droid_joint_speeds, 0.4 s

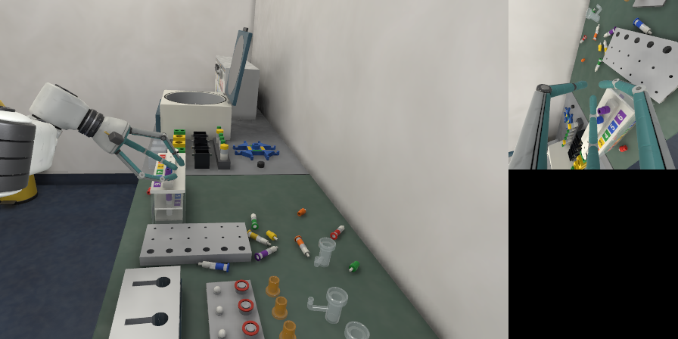R joints 66 57 -83 94 20 -89 -59, 685 -557 188, 41 -72 -56, -4 60 -80, 27, tips 0 -20 200, 17 10 199, -17 10 199. Torso joints 401. Base. Camera -44 -864 541, 91 13 -40, 17 -98 8

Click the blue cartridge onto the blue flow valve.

[0.06, 0.69, 0.40, -0.20, 1.61, 0.74, -0.79, 0.84, 0.000, 0.000, 0.000, 0.000, 0.000, 0.000, 0.000, 0.000, 0.000, 0.000, 0.000, 0.000, 0.000]
